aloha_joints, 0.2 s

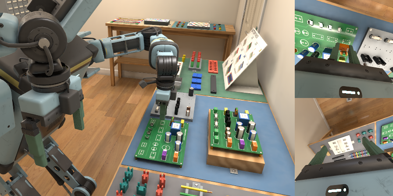R joints 19 135 35 117 137 -85 43, 380 -282 1118, 0 0 -100, 0 100 0, 110. L joints 131 47 -99 115 96 -87 74, 461 204 913, 0 0 -100, -11 99 0, 28. Torso joints 366. Base. Camera 664 -590 1423, -29 83 -47, 94 33 2
[2.279, 0.820, -1.719, 2.010, 1.682, -1.511, 1.289, 0.25, 0.338, 2.348, 0.605, 2.045, 2.387, -1.476, 0.753, 1.00, 0.366, 0.000, 0.000, 0.000]

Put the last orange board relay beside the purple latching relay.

[2.272, 0.676, -1.709, 1.955, 1.691, -1.495, 1.376, 0.20, 0.340, 2.347, 0.605, 2.044, 2.388, -1.477, 0.752, 1.00, 0.366, 0.000, 0.000, 0.000]
